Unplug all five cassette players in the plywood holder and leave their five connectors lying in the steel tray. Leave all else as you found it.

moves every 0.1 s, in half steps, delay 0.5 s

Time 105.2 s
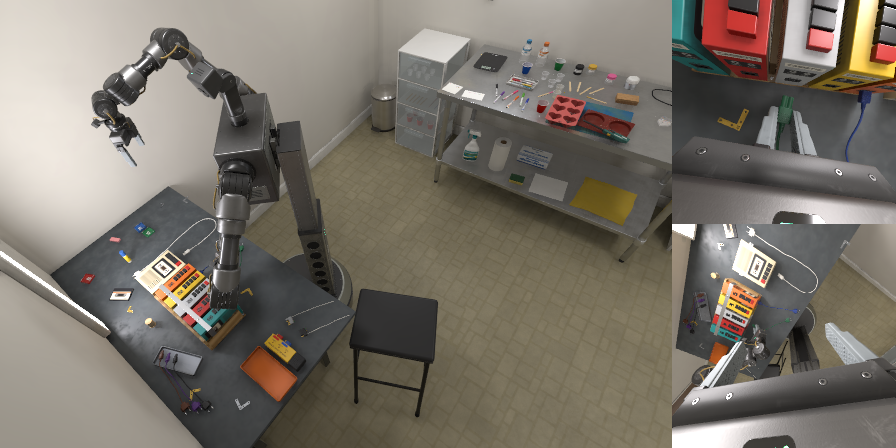C551 R288715520500600500491500600110e338640574 L337855464468592475429494570019e371784404

L547480497531530497500
L543474498532530499500
L542468501530530500500
L539462504531528501500
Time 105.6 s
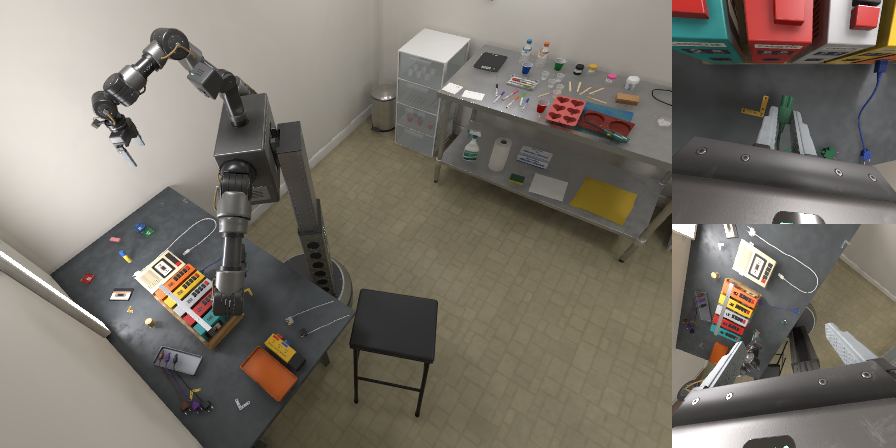C551 R289715519500600500491500600110e338640574 L349854461470595500442482580019e382770392

L536456506530528504500
L534450502530530504500
L531444495527530508500
L527438486527530512500
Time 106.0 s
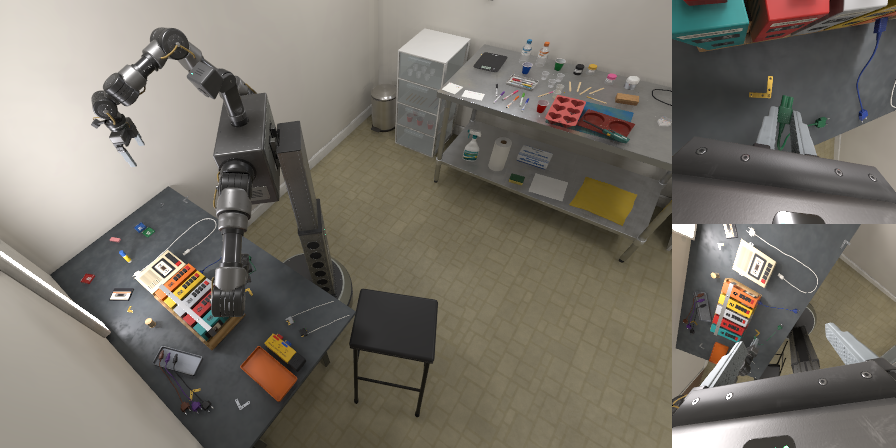C551 R289715519500600500491500600110e338640574 L358850460474593526458466584019e388755384

L522430475524530515500
L517426464522530519500
L509418450517530523500
L498414437510528528500
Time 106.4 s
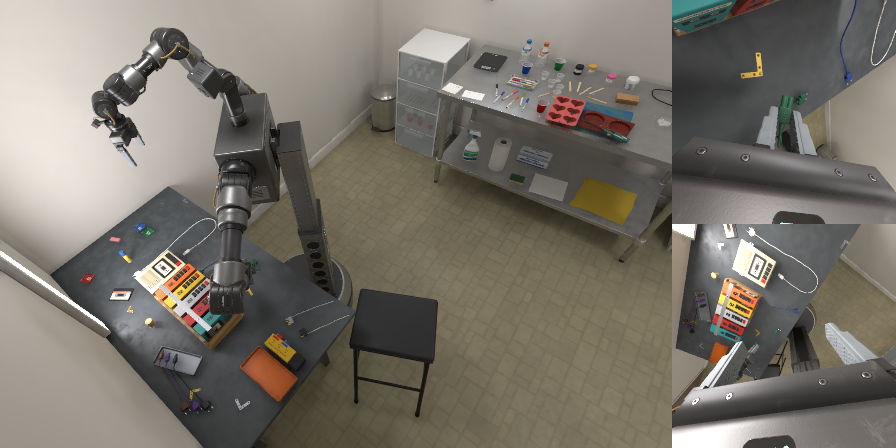C551 R289715519500600500491500600110e338640574 L366842461480585548476448582019e392742380

L491412425503522531500
L487414416497518532500
L481422408488514532500
L476432401479510531500
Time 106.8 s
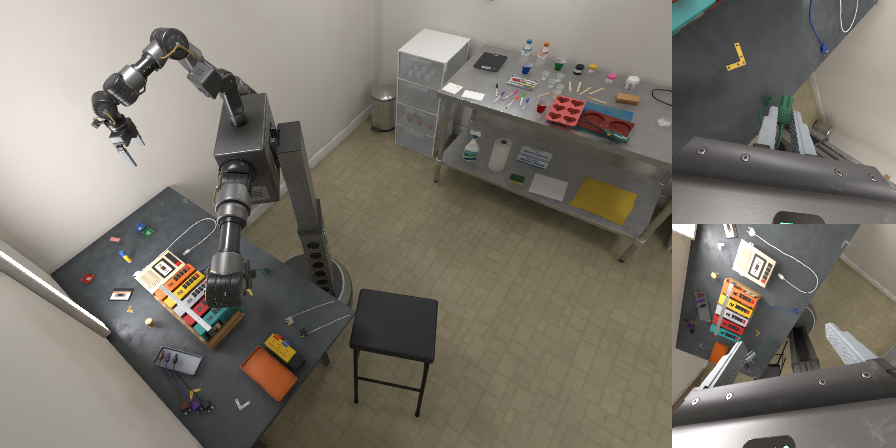C551 R289715519500600500491500600110e338640574 L371828457484574565498434575019e396725378

L475444395472506530500
L475456395469504529500
L474466391467502525500
L472474388465502524500
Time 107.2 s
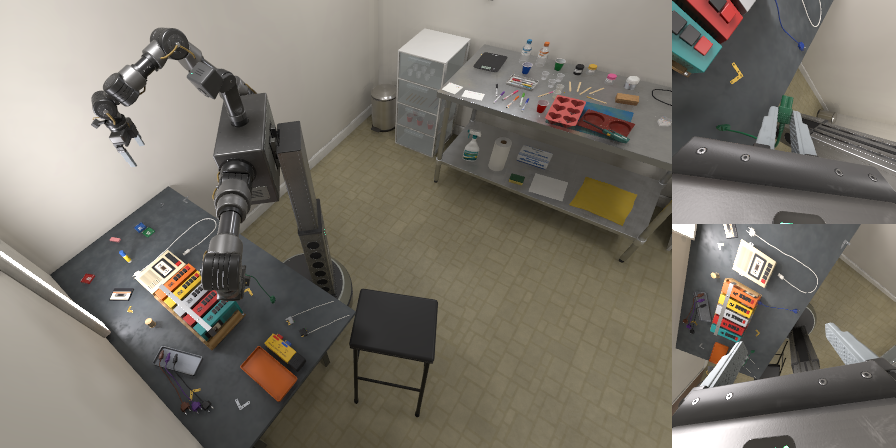C551 R289715519500600500491500600110e338640574 L370811443481569570524434571019e401702381

L470480384465500524500
L470486384465500524500
L469492380466502522500
L470496382467502519500
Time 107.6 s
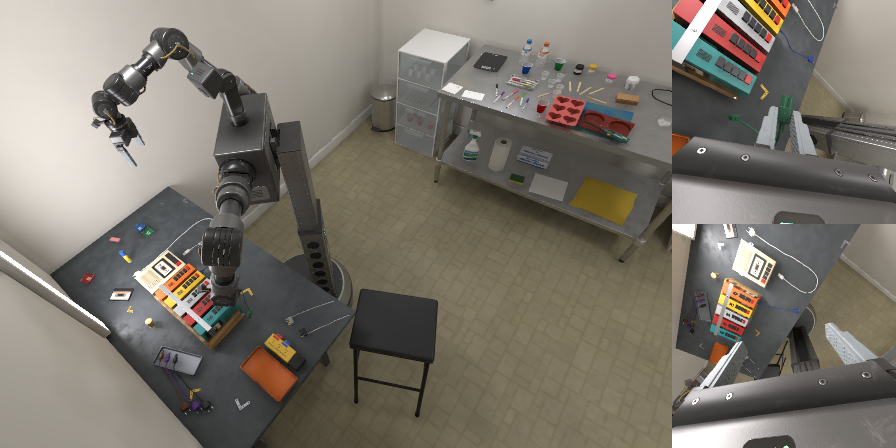C551 R289715519500600500491500600110e338640574 L366800423470575559539453579019e407685387

L465498382467502519500
L463500383467502519500
L461502384469502518500
L461504382469502518500
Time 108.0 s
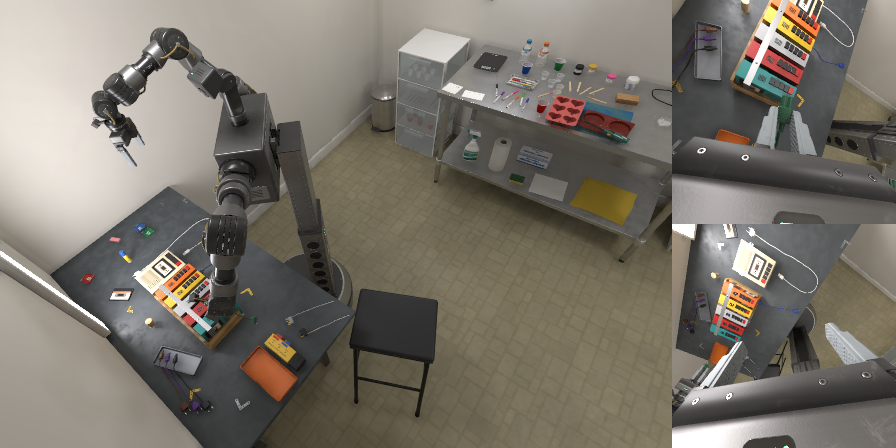C551 R289715519500600500491500600110e338640574 L360795400458581541546480587019e411679390

L458506385470504516500
L456510386469504514500
L454514387469502509500
L453520390470502507500
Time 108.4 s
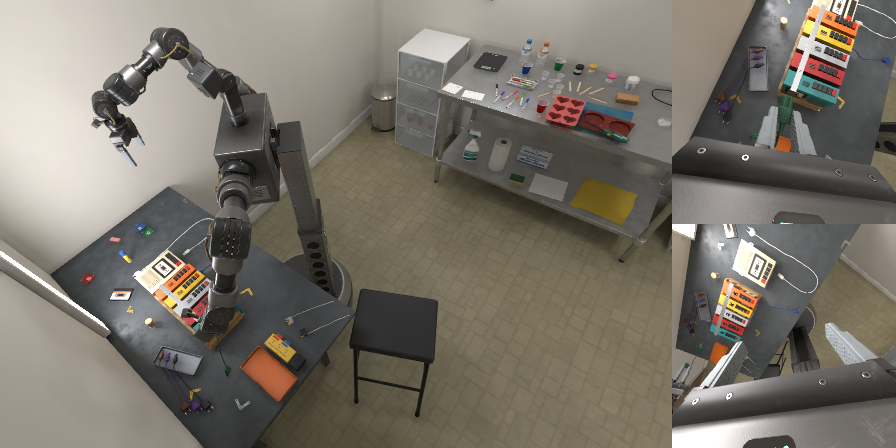C551 R289715519500600500491500600110e338640574 L354795377448582524549505587019e412683389

L452538397470502502500
L453558414473502499500
L453582458482506493500
L453594503493514490500
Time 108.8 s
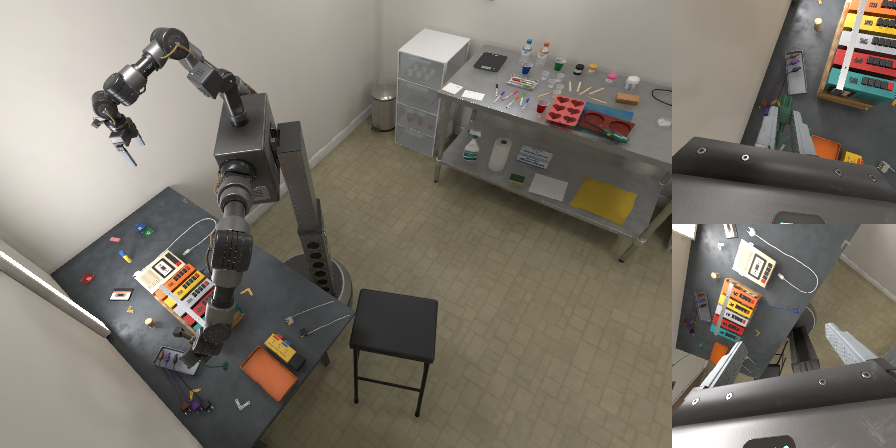C551 R289715519500600500491500600110e338640574 L346796354440579509550528582019e410691385

L451592548501520488500
L448580576508524488500
L447566592509528490500
L446560596509530490500
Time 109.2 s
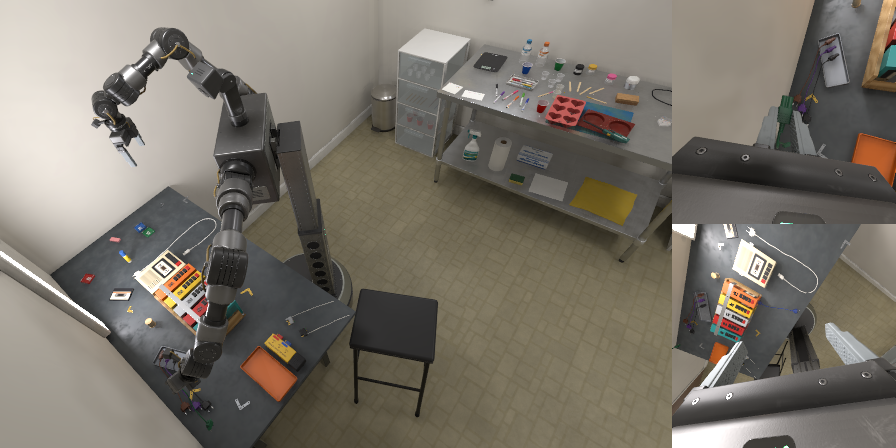C551 R289715519500600500491500600110e338640574 L337802333438578496551544574019e403704380

L447562592506532489500
L447568587503534488500
L447576583499534487500
L449582577496534486500
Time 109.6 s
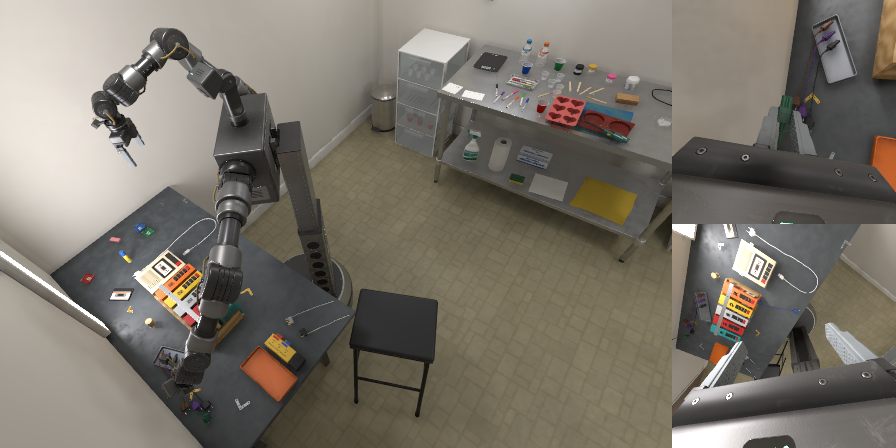C551 R289715519500600500491500600110e338640574 L327820339443582502562541567019e395719378

L450586570495534485500
L452590565495534485500
L459592555496528486500
L468590542497520488500
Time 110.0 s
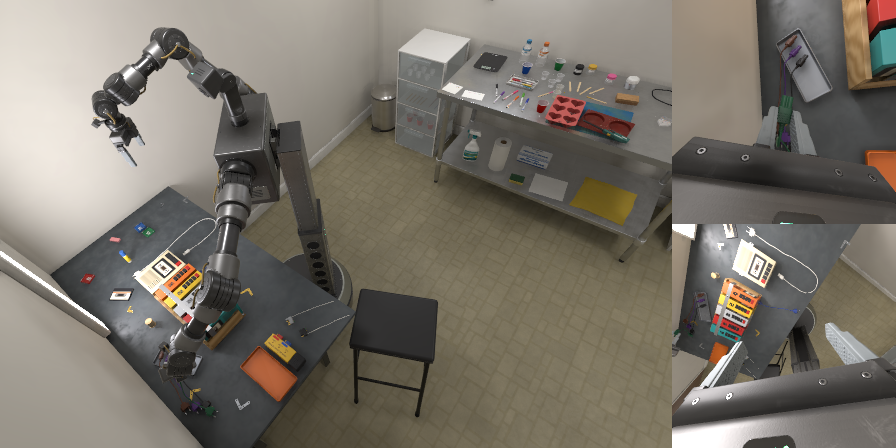C551 R289715519500600500491500600110e338640574 L317832356451586517578533553019e389731378

L480582529497512488500
L488574518496506491500
L493562510
L498552505497500497500e464536538
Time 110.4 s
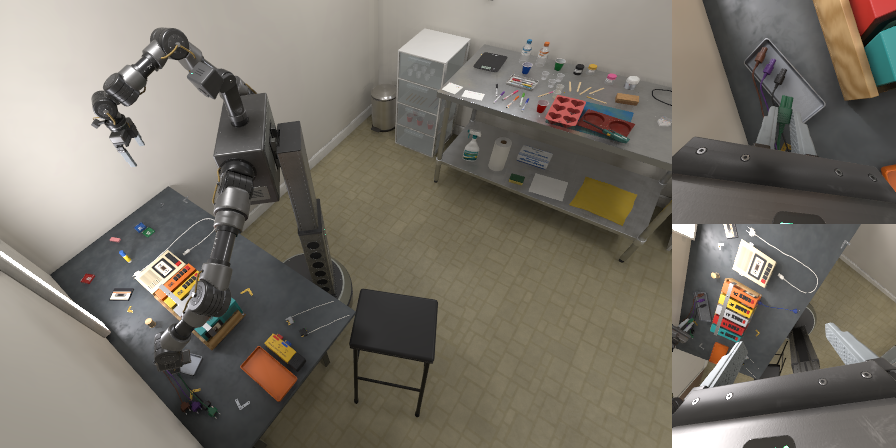C551 R289715519500600500491500600110e338640574 L307849371465590525591526533019e373749383

L498530501e479520522
Le494506507
hold
hold
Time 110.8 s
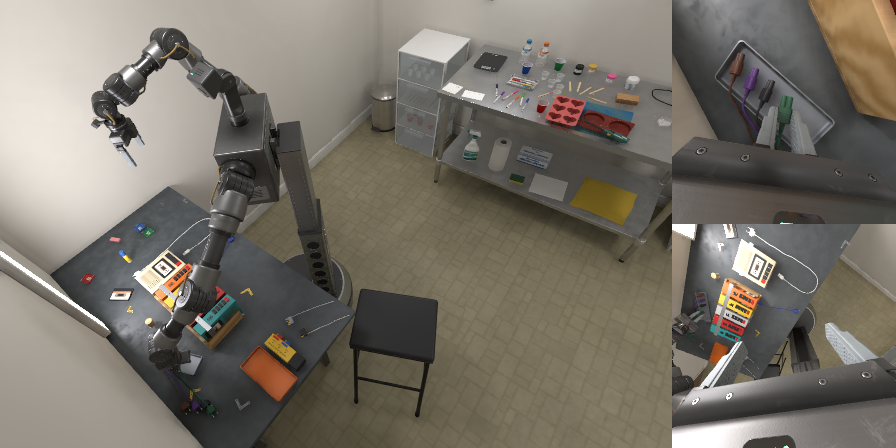C551 R289715519500600500491500600110e338640574 L302866377475593527595519522019e356762394

hold
L502500499500500500510
L502500499500500500508
hold
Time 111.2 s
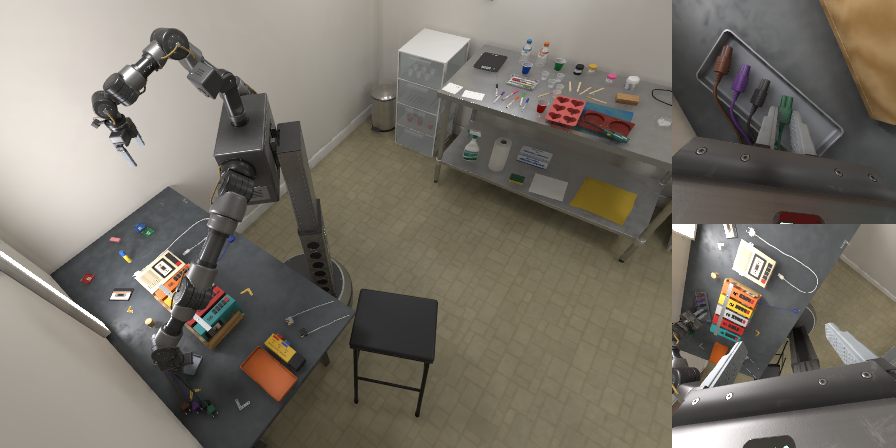C551 R289715519500600500491500600110e338640574 L301873378476593526596519522019e351767399

hold
L502490499500498500503
L507470495500496500500
L512444492500494500505
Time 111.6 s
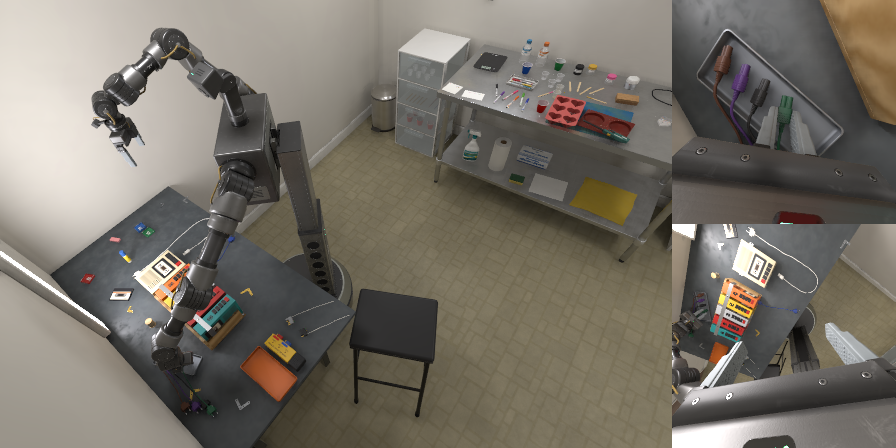C551 R289715519500600500491500600110e338640574 L302873378476593526596519522021e351767398

L516420491499492503500
L516404493497488503500
L518396496493486505500
L514394507490482507504
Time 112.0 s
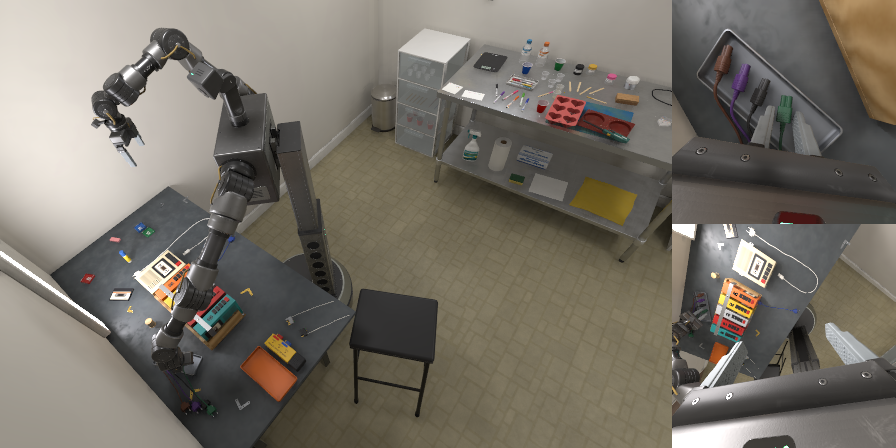C551 R289715519500600500491500600110e338640574 L302872378476593526596519523027e352766398

L511396519489480509500
L509408544490478511503
L506422572493476514500
L504444597498472516500
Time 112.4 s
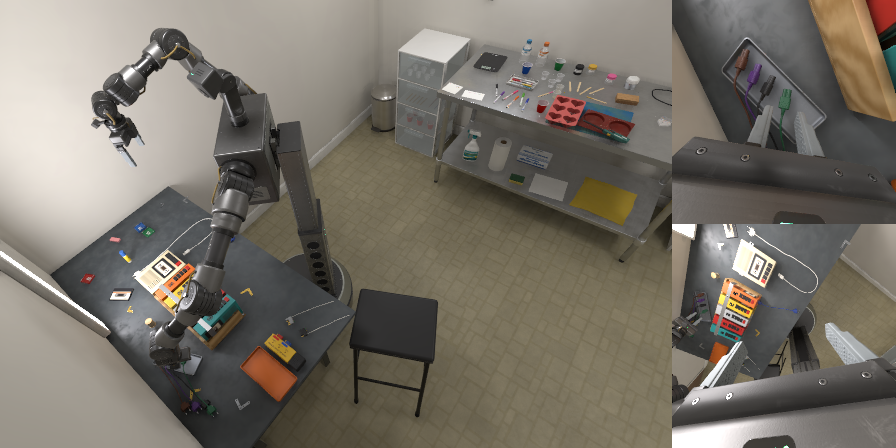C551 R289715519500600500491500600110e338640574 L305856376472593522593521529032e365754387

L501464611504468518500
L500480614508464518500
L499490606510464517500
L498496595512464517500
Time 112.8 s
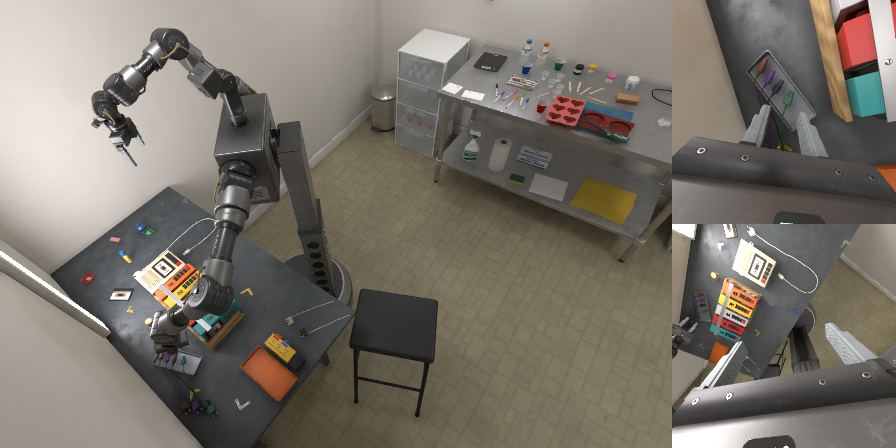C551 R289715519500600500491500600110e338640574 L307837381464593510587529540039e381738380

L497500587514464516500
L498502584515462515500
L496504580516462512500
L497504576516462512500
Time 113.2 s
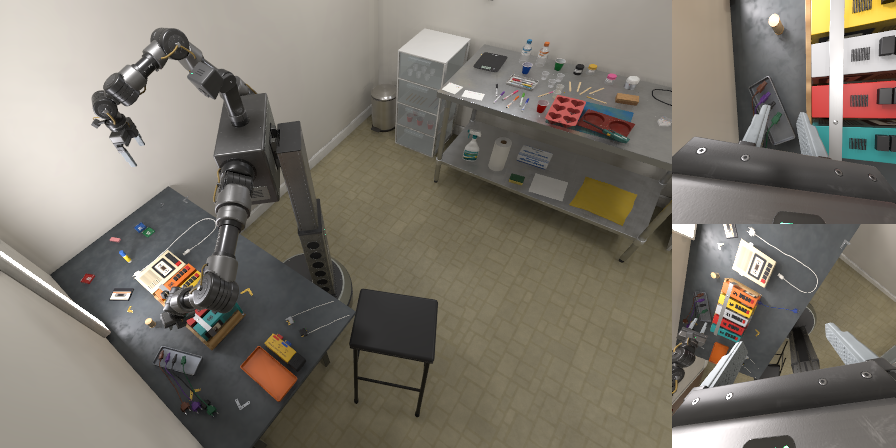C551 R289715519500600500491500600110e338640574 L307830402452588502572538559039e387732378

L495504572517464510500e476554515
L496504570517464510500e473556518
L492504567517464510500e473562523
L495506568518462507500e475572528
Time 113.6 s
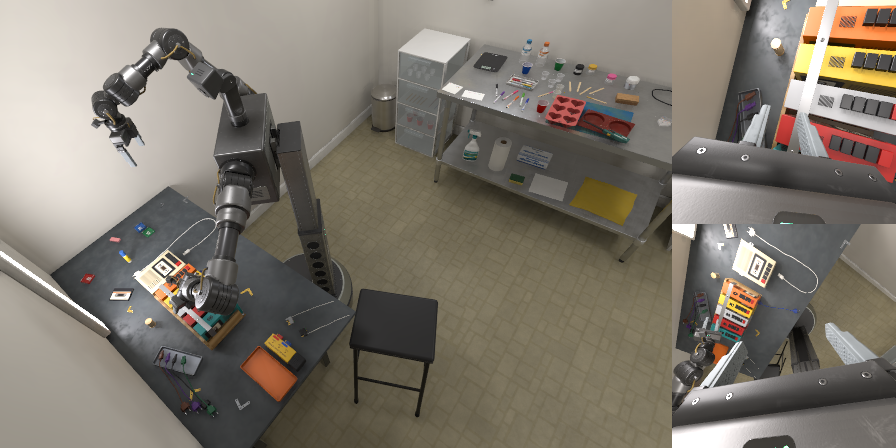C551 R289715519500600500491500600110e338640574 L306830419443582497550538578039e385738379

L493504564520462506500e477572532
L492504565519462504500
L492504565519464504500
L492504567519464503500e480580548
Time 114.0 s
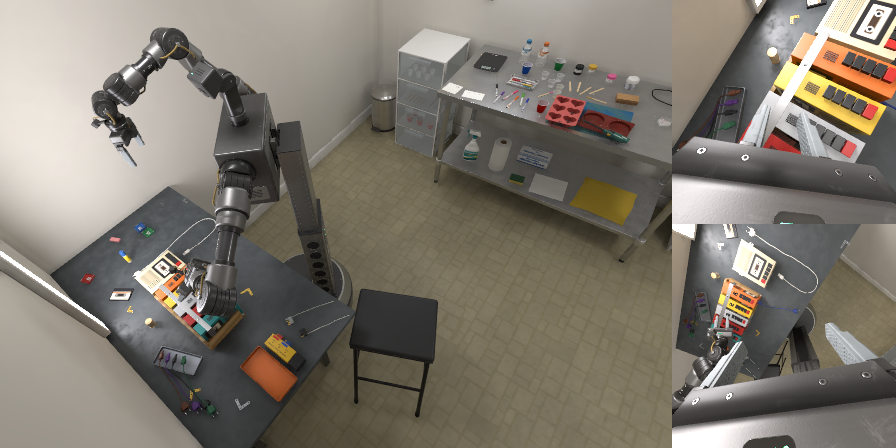C551 R289715519500600500491500600110e338640574 L305831433439579491526530592039e381749382

L497504567521464502500e490584557
L500504570522464499500e488582562
L501500572522464499500e480574564
L503500575523464497500e475570568
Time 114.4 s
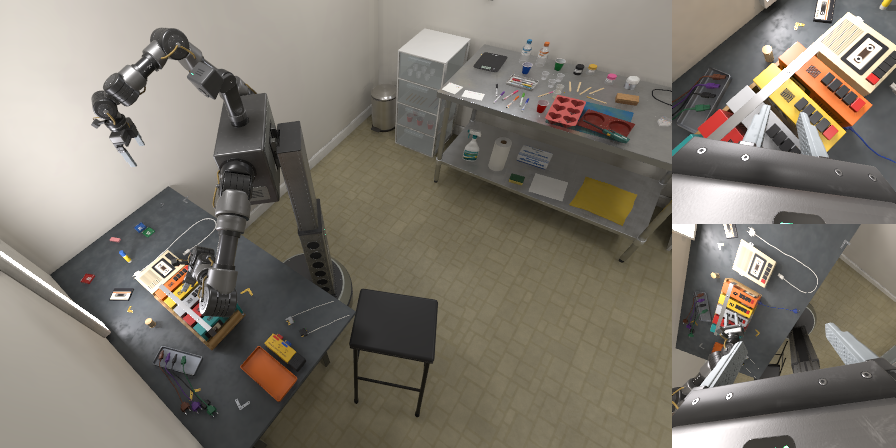C551 R289715519500600500491500600110e338640574 L304832445439578486500518598039e375763388

L502500578523464497500
L505508581524466494500
L505516581523466492500
L506534574519466489500
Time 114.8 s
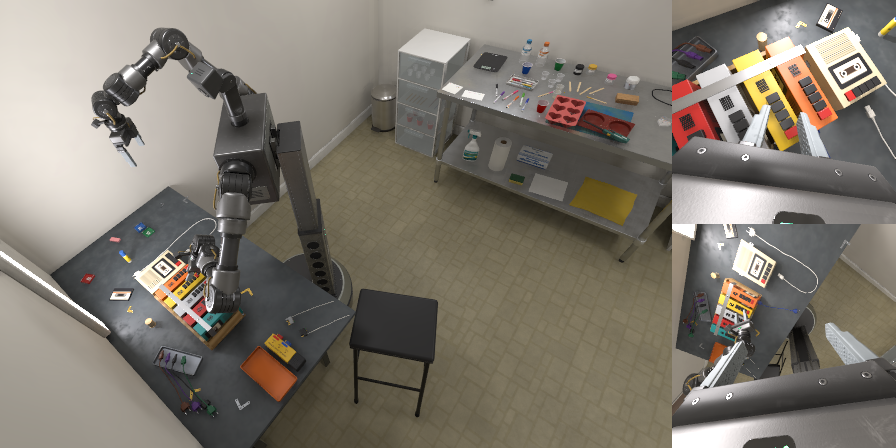C551 R289715519500600500491500600110e338640574 L303833459443580482475504597039e372778399

L503552560512464488500
L498572536502464486500
L493584510492466488500
L489588490487470490500
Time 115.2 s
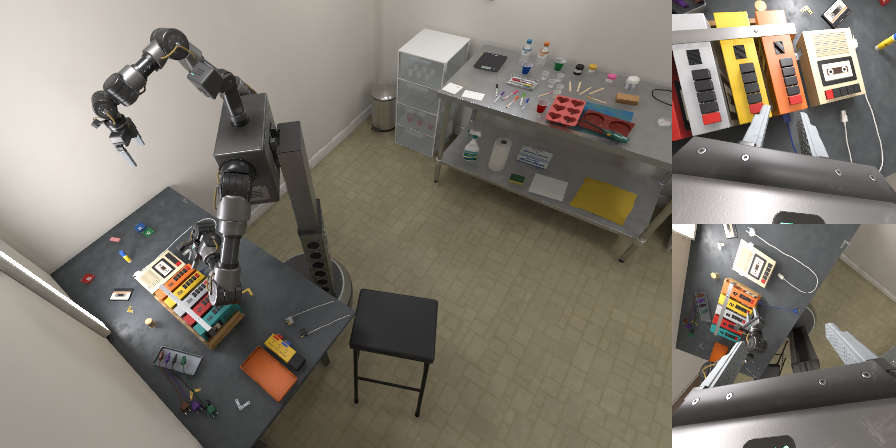C551 R289715519500600500491500600110e338640574 L304834474450585482453490587039e367791413

L483582477484476494500
L484570474486484498500
L482556475487492501500
L487536482492498501500
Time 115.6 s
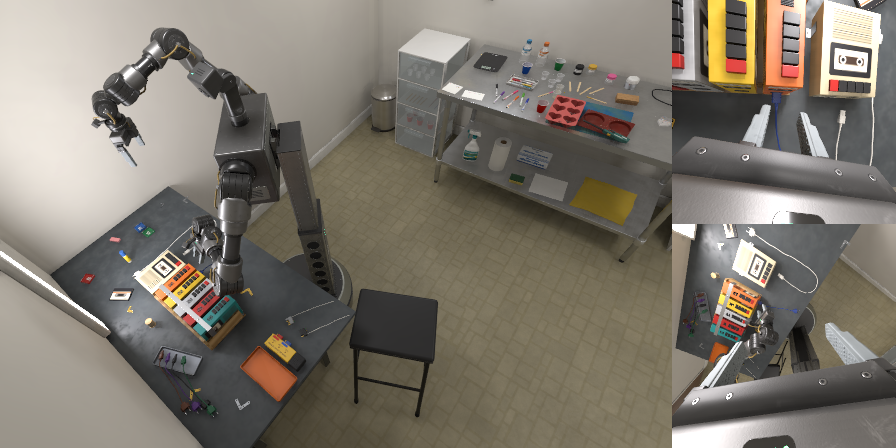C551 R289715519500600500491500600110e338640574 L304845484462590477432490572039e363801428

L493516490
L499504498500500500500
L500500500
hold
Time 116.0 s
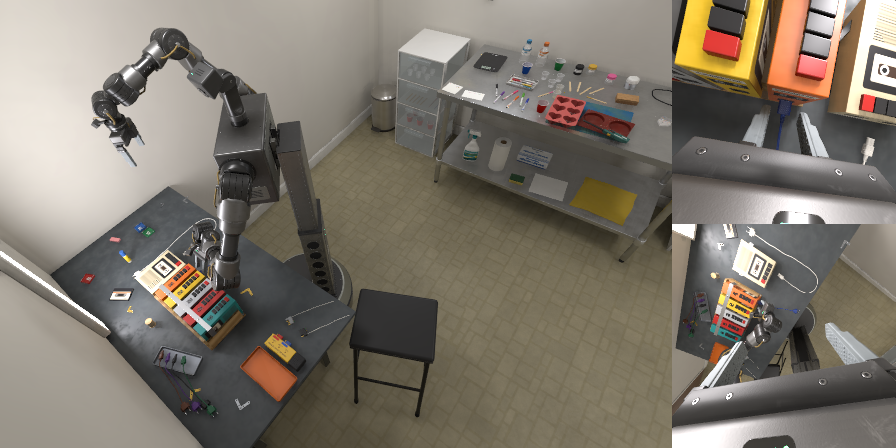C551 R289715519500600500491500600110e338640574 L301861480470588463421499562039e359803435

L500498500500500500462
hold
hold
hold
hold
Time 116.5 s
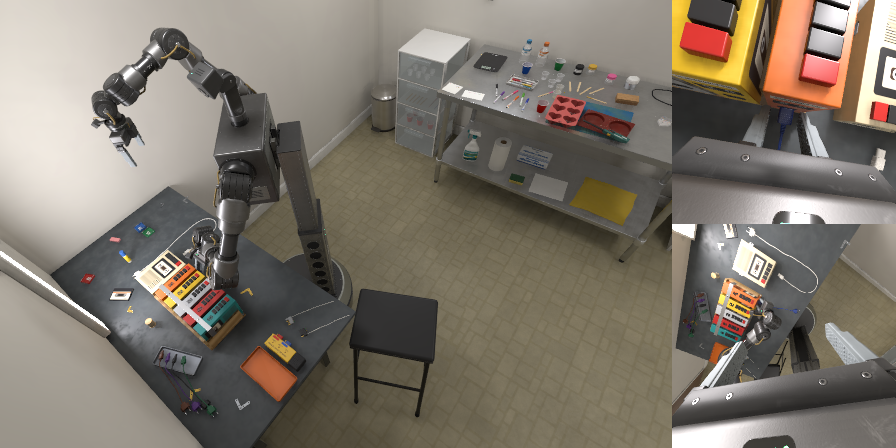C551 R289715519500600500491500600110e338640574 L300864478469587460421500561039e358803436

hold
L502500499
L507500506
L513500514
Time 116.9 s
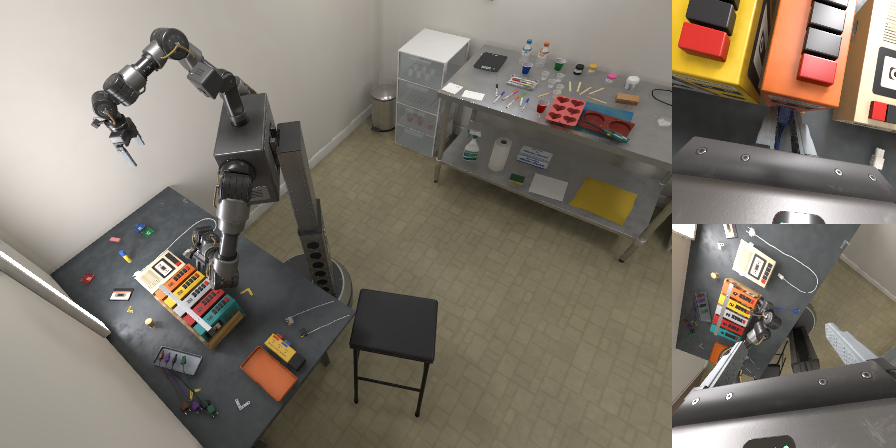C551 R289715519500600500491500600110e338640574 L300864478469587460421500561019e357803436

L520500522
L529496526
L547482516504502498500
L561464495504504500500
L573458472505506502500
L581464460509510500500
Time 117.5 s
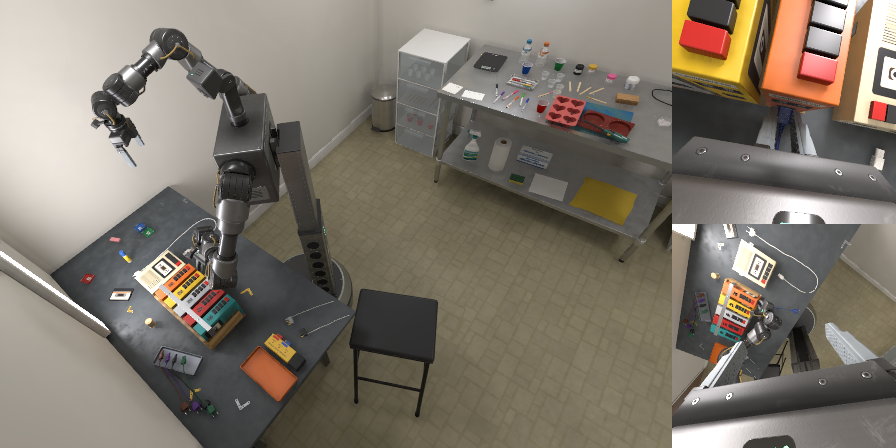C551 R288715519500600500491500600110e338640574 L300864479469586460421500561019e357802436

L585472460515516500500
L581480466521520497500
L568486476521522497500
L552492484517520499500
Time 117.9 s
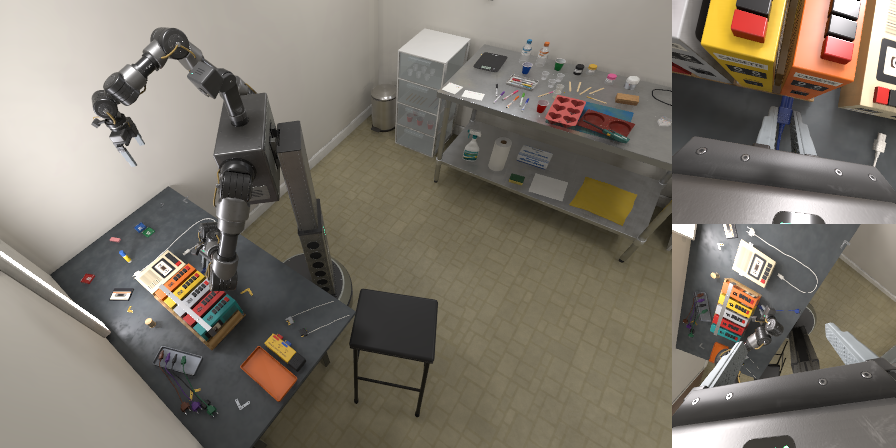C551 R289715520500600500491500600110e338640574 L309859480468587462422498563019e358801432

L529496491511512500500
L509500496
hold
hold
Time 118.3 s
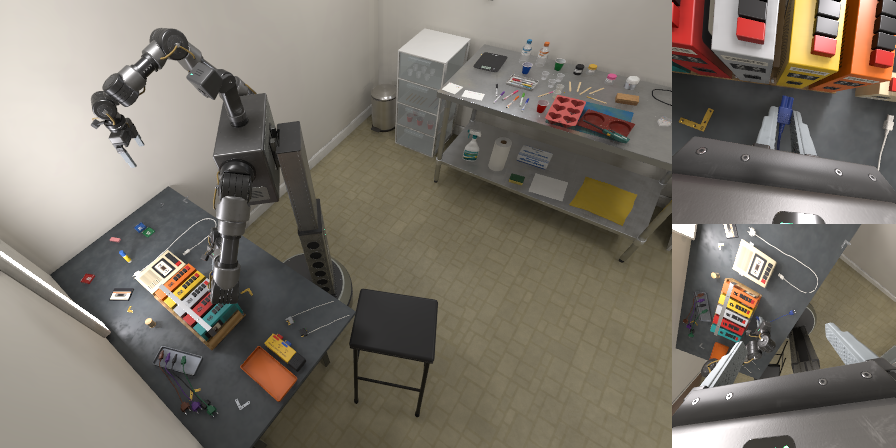C551 R288715519500600500491500600110e338640574 L325854473465590476430491570019e366793415

hold
hold
L519498494506510499500
L540498487516520497500
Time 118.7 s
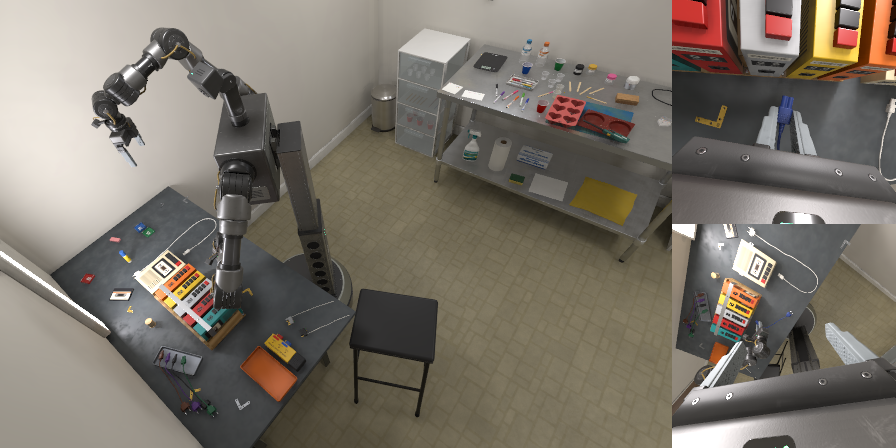C551 R289715519500600500491500600110e338640574 L330854471464592484435487575019e372788407

L556498479523528497500
L559496480525532498500
L557492481525534498500
L559492485525534498500
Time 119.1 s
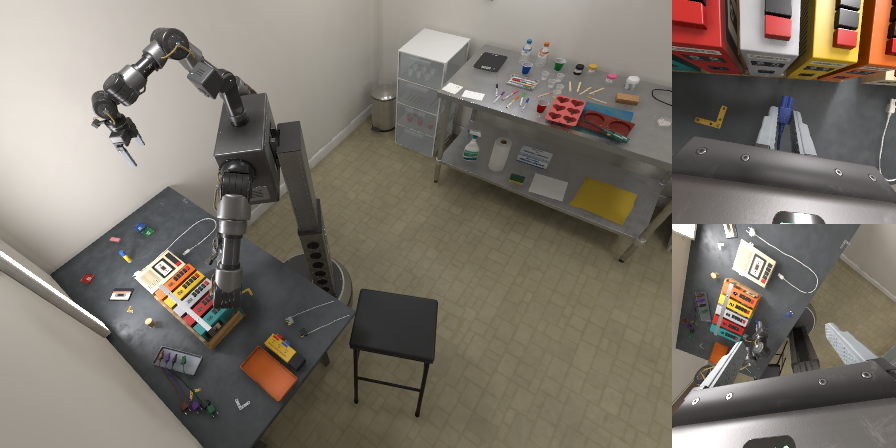C551 R289715519500600500491500600110e338640574 L330853472463592484435487575019e371788407

L555488491525534498500
L552482494525534498500
L552476494526534499500
L552472494526534499500
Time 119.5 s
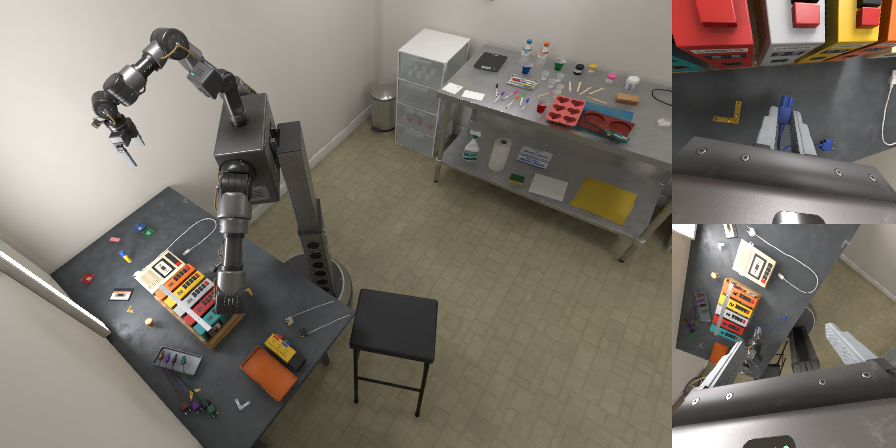C551 R289715519500600500491500600110e338640574 L340853468464593505450476583019e380777397

L549466498527534501500
L545462502528532503500
L545456502528532503500
L542450501527532506500
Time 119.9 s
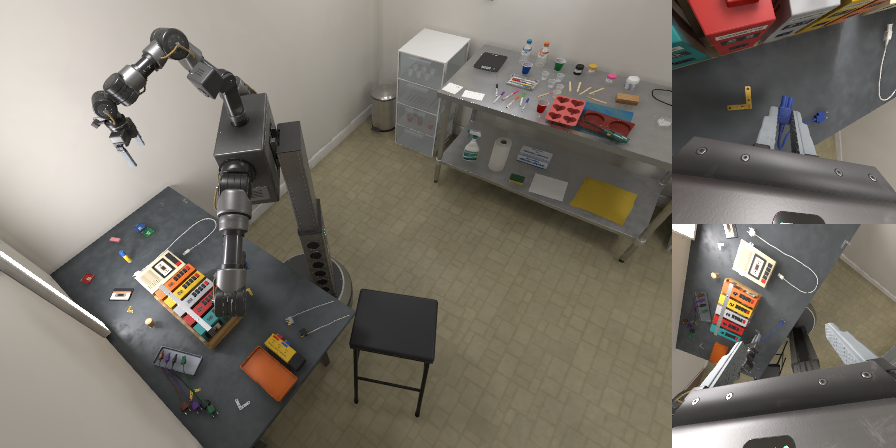C551 R289715519500600500491500600110e338640574 L351850466469591528469462587019e386763387

L541442493526534508500
L537438484525532511500
L532428468524532515500
L525420454522530519500
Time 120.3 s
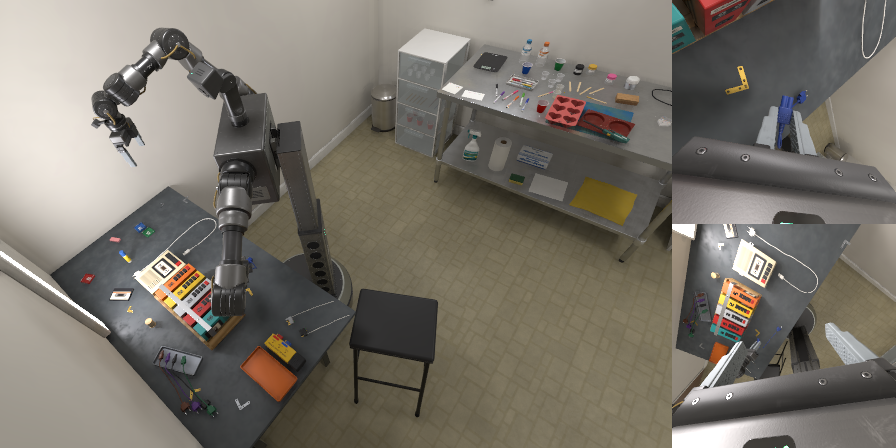C551 R289715519500600500491500600110e338640574 L361843466476583550490447584019e390749382

L516414438514526522500
L508412424507522525500
L501416414498516525500
L496422408492510526500
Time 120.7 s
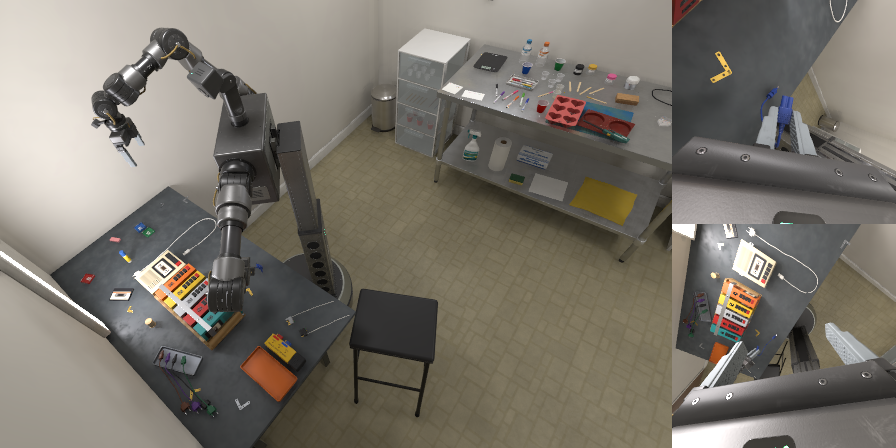C551 R289715519500600500491500600110e338640574 L368832464484572568511433574019e393735379

L489430402485504524500e533388529
L485440397477500523500
L482448390471498524500
L481456388469498523500
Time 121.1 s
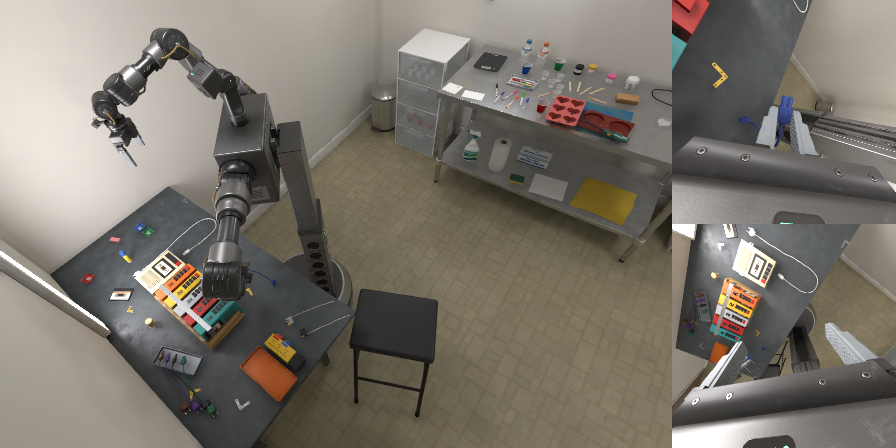C551 R289715519500600500491500600110e338640574 L372815451486564575534432565019e398714379

L479464384469496523500
L477472383468494521500
L475480380466496522500
L473486381466496522500
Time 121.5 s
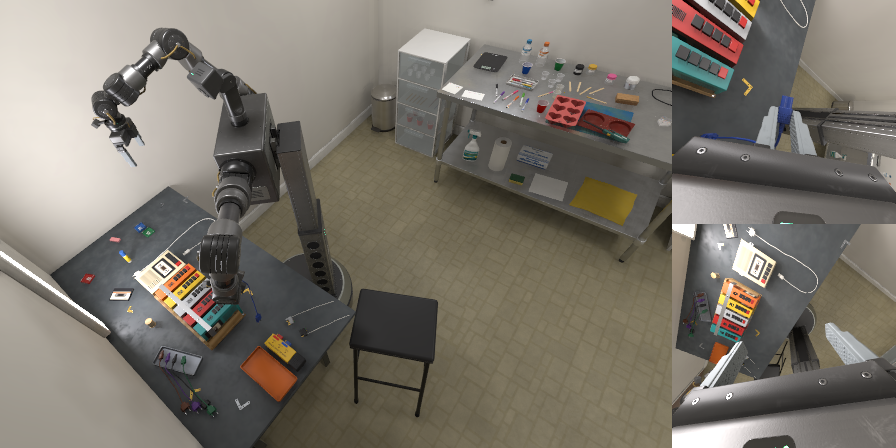C551 R289715519500600500491500600110e338640574 L370801431478570568546446571019e403691384

L472492379469498523500
L473494381468498521500
L470498382470498520500
L468500383470498520500
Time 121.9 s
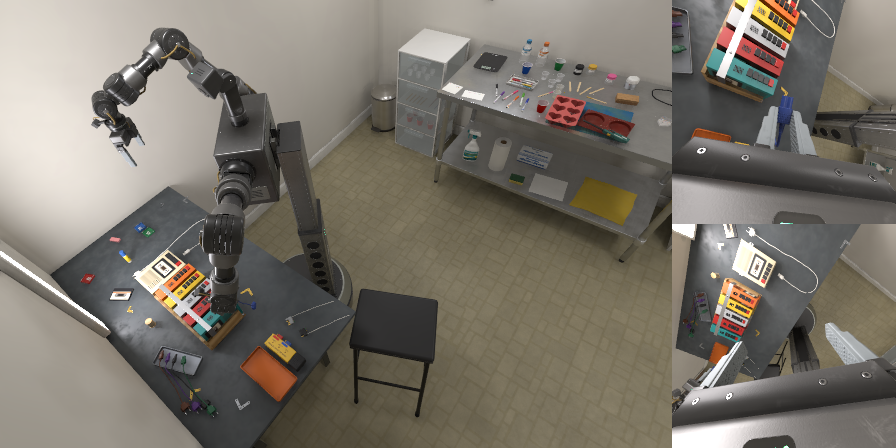C551 R289715519500600500491500600110e338640574 L366795408465579551550470581019e409679390

L465506382471500517500
L465508382471500517500
L463510381472500515500
L462514385473500512500
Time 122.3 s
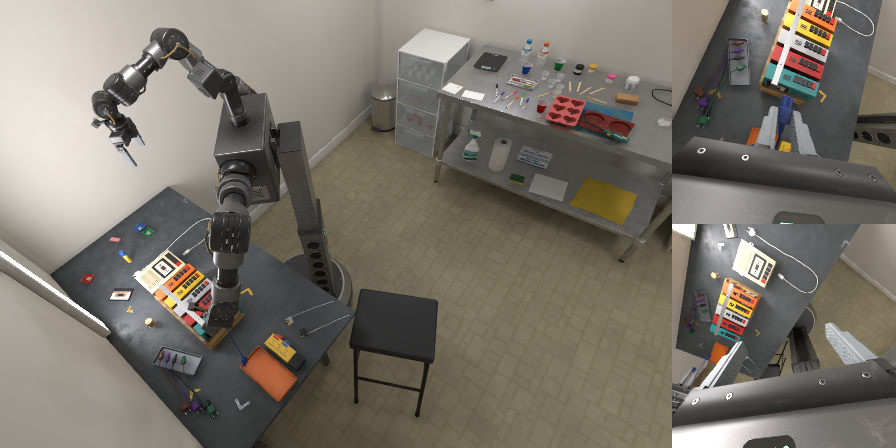C551 R289715519500600500491500600110e338640574 L361793385453582532552496585019e413678392

L460520384471500509500
L459526387469500505500
L459540393470500500500
L460556406472502497500
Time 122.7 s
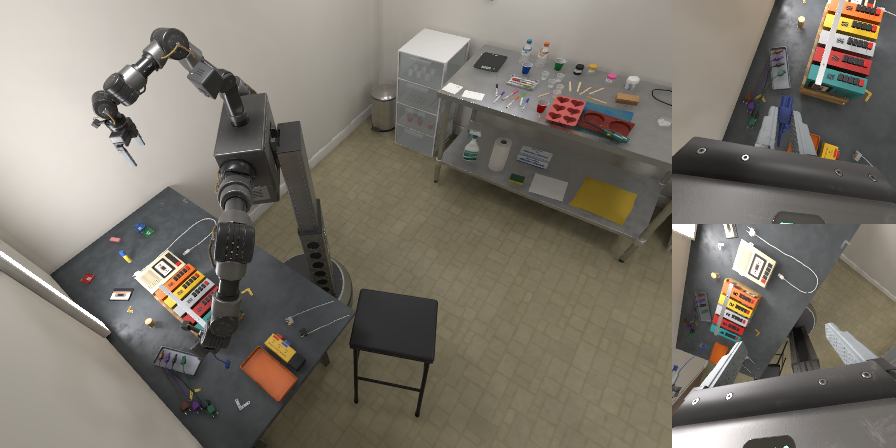C551 R289715519500600500491500600110e338640574 L355794361443581517551519584019e414685388

L461580447483508490500
L460598494492512486500
L456596544501520487500
L452580574508526488500
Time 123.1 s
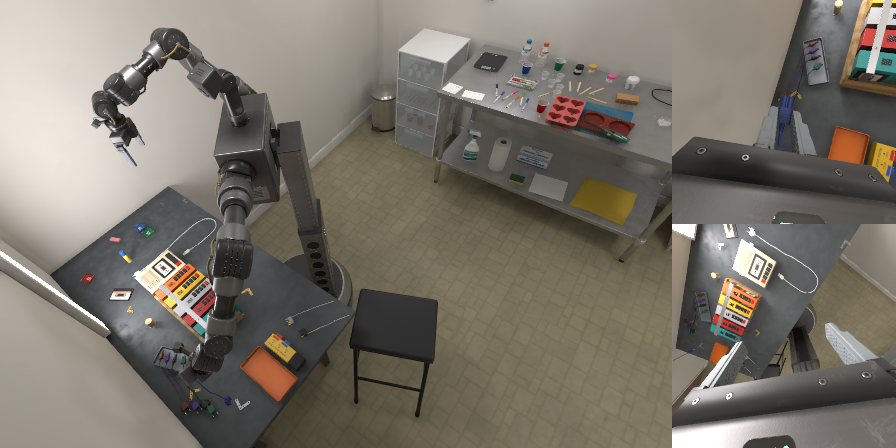C551 R289715519500600500491500600110e338640574 L347798338439579502550537578019e410696384

L449566593511530491500
L449562597511532491500
L450564594507534490500
L448568589504536489500
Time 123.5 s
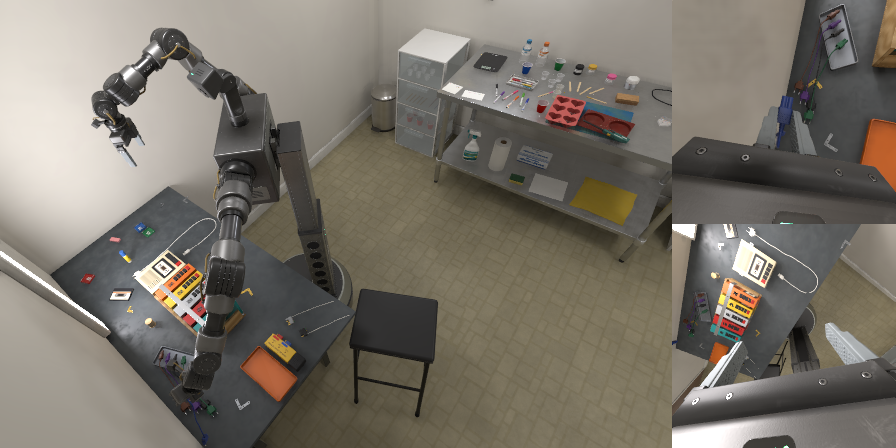C551 R289715519500600500491500600110e338640574 L339814330444583498558541571019e400711379

L449574582501536488500
L451582577499538487500
L453588571496538486500
L455590566494536487500
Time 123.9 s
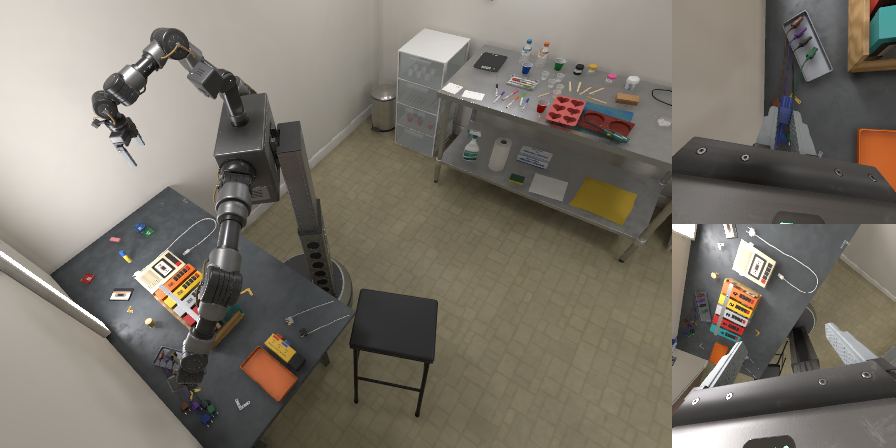C551 R289715519500600500491500600110e338640574 L329827347451586514574533559019e394722378

L460592557494530487500
L469588544496522486500
L481582530497514488500
L487574519496508491500
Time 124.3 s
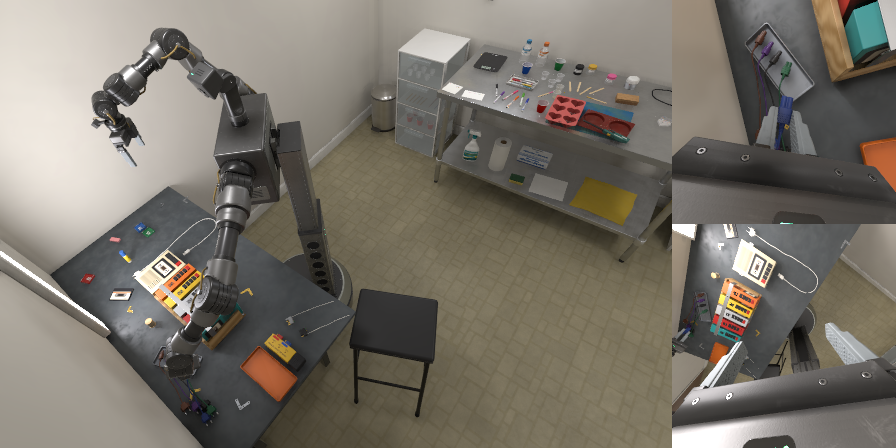C551 R289715519500600500491500600110e338640574 L320842363462589525588526539019e385737379

L493564510495504493500
L498554505
L501532502e478522520
hold
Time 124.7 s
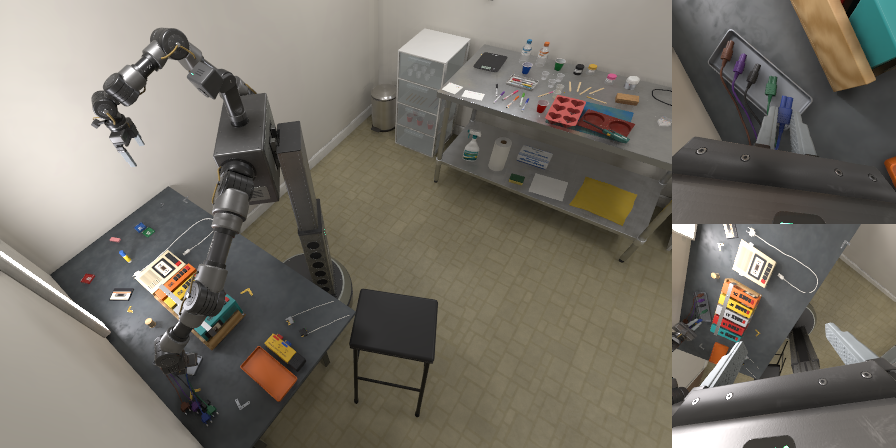C551 R289715519500600500491500600110e338640574 L312860373476592529596519521019e368754386

L500500500
hold
hold
L500500500499500498510
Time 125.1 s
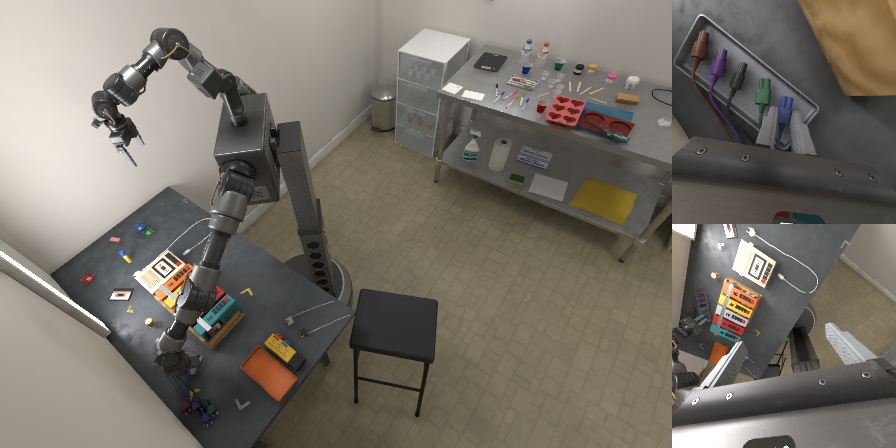C551 R289715519500600500491500600110e338640574 L311872375480594528597515518018e356765395

L500500500499500498508
hold
hold
L503486497500500500503
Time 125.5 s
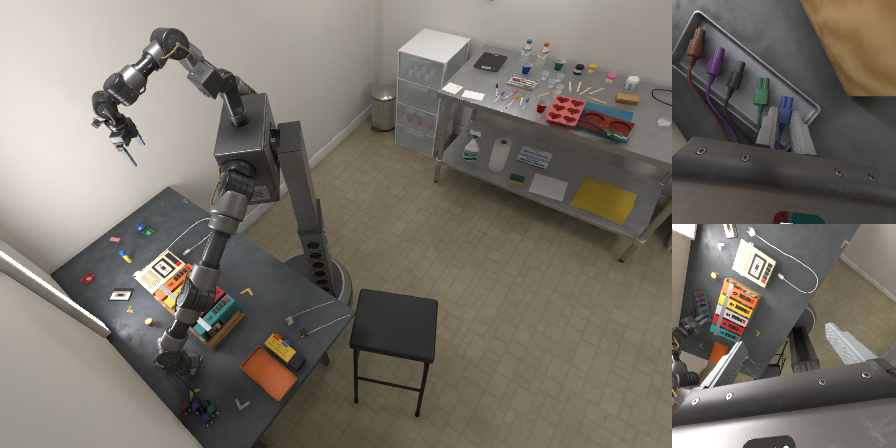C551 R289715519500600500491500600110e338640574 L311873375480594528597516518019e355765396

L509462491501498502500
L515430485503494501505
L521404484504488500500
L525384487509484500509
